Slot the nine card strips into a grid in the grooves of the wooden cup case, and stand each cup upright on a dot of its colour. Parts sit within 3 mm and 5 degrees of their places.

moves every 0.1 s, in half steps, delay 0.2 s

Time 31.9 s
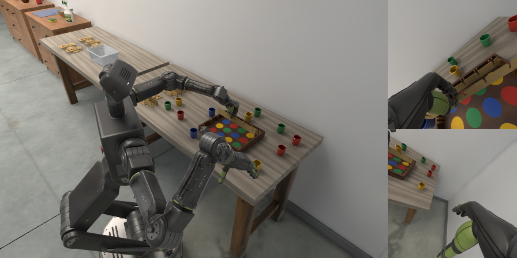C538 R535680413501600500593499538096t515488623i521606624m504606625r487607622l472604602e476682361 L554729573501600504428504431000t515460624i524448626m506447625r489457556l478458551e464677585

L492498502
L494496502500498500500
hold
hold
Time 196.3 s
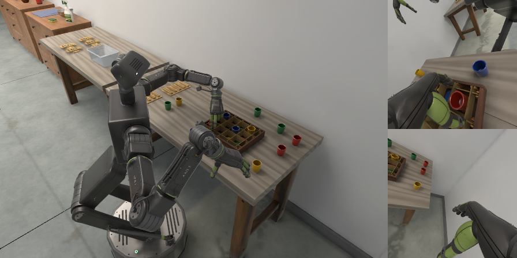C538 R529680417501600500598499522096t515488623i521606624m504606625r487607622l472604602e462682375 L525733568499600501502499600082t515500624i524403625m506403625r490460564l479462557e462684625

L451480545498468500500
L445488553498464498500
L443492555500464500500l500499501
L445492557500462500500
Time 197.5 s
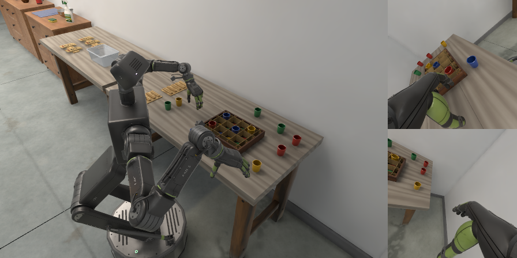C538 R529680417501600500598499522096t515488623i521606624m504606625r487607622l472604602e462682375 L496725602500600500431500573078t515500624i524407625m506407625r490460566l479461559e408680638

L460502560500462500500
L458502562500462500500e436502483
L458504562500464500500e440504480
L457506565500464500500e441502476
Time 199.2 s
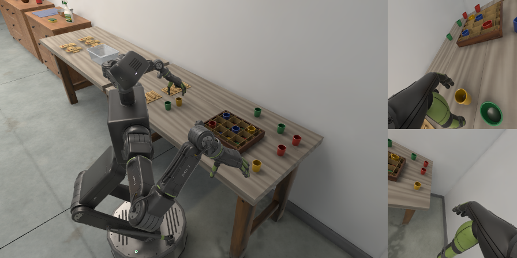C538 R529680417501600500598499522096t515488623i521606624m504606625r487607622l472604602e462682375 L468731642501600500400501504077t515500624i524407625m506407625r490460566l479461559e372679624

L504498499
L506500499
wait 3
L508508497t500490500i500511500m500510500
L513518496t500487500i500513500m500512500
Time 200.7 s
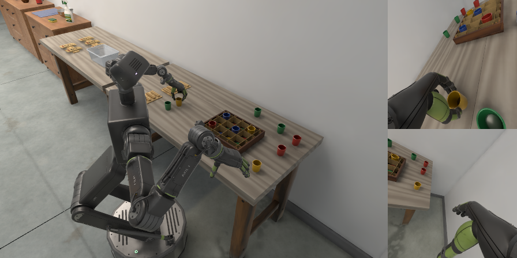C538 R529680417501600500598499522096t515488623i521606624m504606625r487607622l472604602e462682375 L472740640500600500400500504039t515481625i524428625m506427625r490460566l479461559e377678626

Lt500493499i500505499m500504499r500500497
Li500505500r500500497l501499498
Ll500500498
L502492502r500500497l500500498
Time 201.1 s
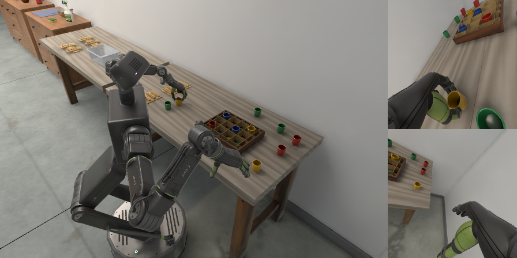C538 R529680417501600500598499522096t515488623i521606624m504606625r487607622l472604602e462682375 L472741640500600500400500504038t515481624i524429625m506428625r490460562l479461556e377678626

L502480502r500500497l500500498
L502460500e493508497
L500442500
L500434500t501493499r499499499l500499499
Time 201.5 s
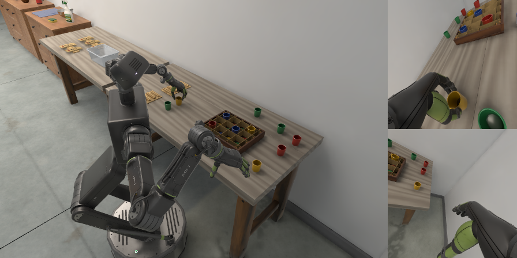C538 R529680417501600500598499522096t515488623i521606624m504606625r487607622l472604602e462682375 L472736640500600499400500504037t515481624i524429626m506428625r490460559l479460554e376679626

L502438500
L502454500
L502472500r500498499l500499499
L502486500
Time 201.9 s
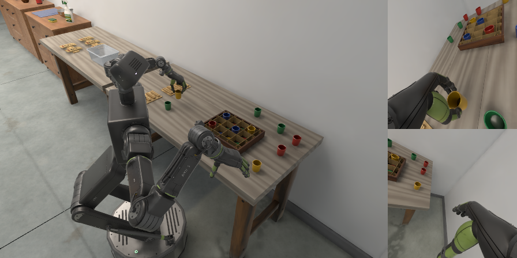C538 R529680417501600500598499522096t515488623i521606624m504606625r487607622l472604602e462682375 L472724640500600500400500504038t515481624i524429626m506428625r490459558l478459553e376679626

hold
hold
hold
L511496494
L521494484
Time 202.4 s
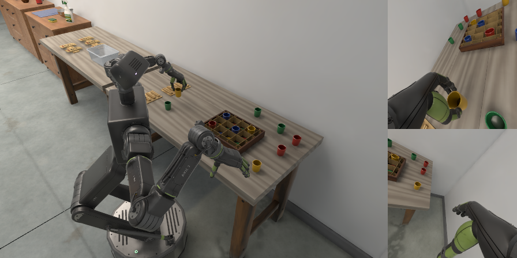C538 R529680417501600500598499522096t515488623i521606624m504606625r487607622l472604602e462682375 L472722640500600499400500504038t515481624i524429626m506428625r490457557l478458552e376679626

L537492467
L552488452
L568486439
L577484431
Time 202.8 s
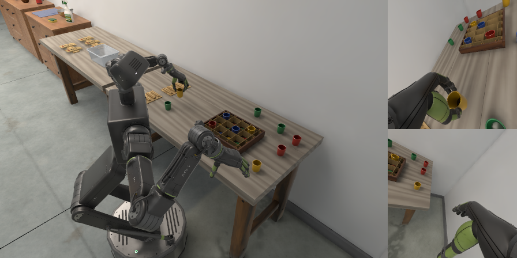C538 R529680417501600500598499522096t515488623i521606624m504606625r487607622l472604602e462682375 L478721635500600499400500504038t515481624i524429626m506428625r490457557l478458552e381678629

L579486429
L579490429
L577494429
L579496429
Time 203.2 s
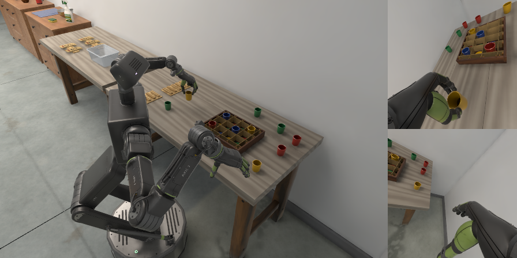C538 R529680417501600500598499522096t515488623i521606624m504606625r487607622l472604602e462682375 L494718620500600499400500504038t515481624i524429626m506428625r490457557l478458552e399679636

L579498429
Re502500500 L577500431e606502503
L577504431e605500495
L577504429e605502487
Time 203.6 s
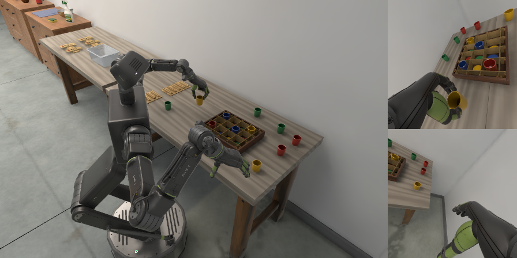C538 R529680417501600500598499522096t515488623i521606624m504606625r487607622l472604602e462682375 L511718604499600499400499504038t515481624i524429626m506428625r490457557l478458552e422680638

L576506427e606502481
L575508432
L566514439
L552518450
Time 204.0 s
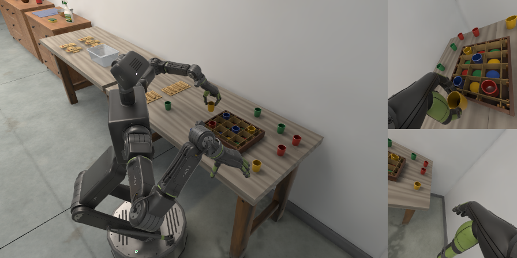C538 R529680417501600500598499522096t515488623i521606624m504606625r487607622l472604602e462682375 L528719588499600499400499504038t515481624i524429626m506428625r490457557l478458552e445680634

L529522470
L510520490
L500512500
hold
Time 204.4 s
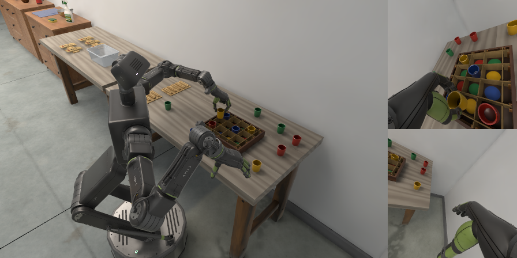C538 R530680417501600500598499522096t515488623i521606624m504606625r487607622l472604602e462682375 L538724579499600499400499504038t515481624i524429626m506428625r490457557l478458552e455683629

hold
hold
hold
hold
L496498503
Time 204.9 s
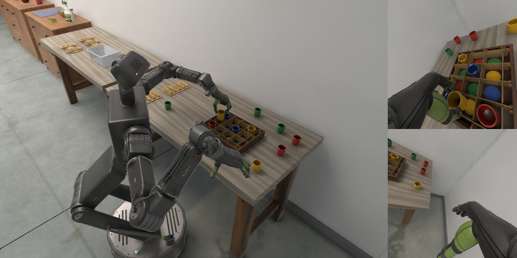C538 R529680417501600500598499522096t515488623i521606624m504606625r487607622l472604602e462682375 L538725579500600499400500504038t515481624i524429626m506428625r490457557l478458552e455683629

L494498503
hold
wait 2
L496504501
L496514499500502500500
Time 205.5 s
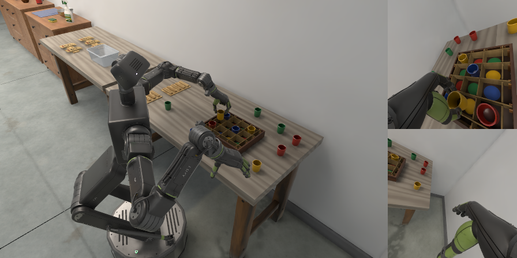C538 R529680417501600500598499522096t515488623i521606624m504606625r487607622l472604602e462682375 L538725579500600499400500504038t515481624i524429626m506428625r490457557l478458552e454683630

L493526497
L493534497
L496536499
L498536500
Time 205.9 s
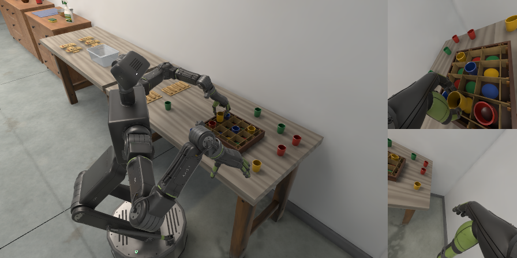C538 R529680417501600500598499522096t515488623i521606624m504606625r487607622l472604602e462682375 L537730578500600499400500505038t515481624i524429626m506428625r490457557l478458552e454685630

L498528502
L498518502
L498508500
hold
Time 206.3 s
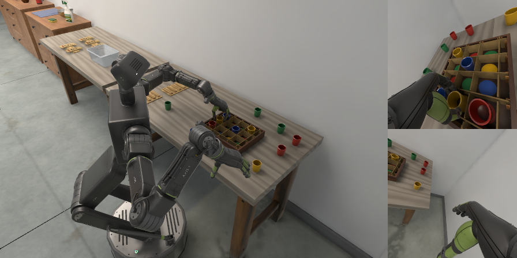C538 R529680417501600500598499522096t515488623i521606624m504606625r487607622l472604602e462682375 L537737578500600499400500505038t515481624i524429626m506428625r490457557l478458552e454688630

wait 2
Lt500496500i500502500m500502500
L498498502500502500500t499500500i500501500m500501500
Lt500502500i500498500m500498500
L498498502500502500500t500504500i500495500m500496500
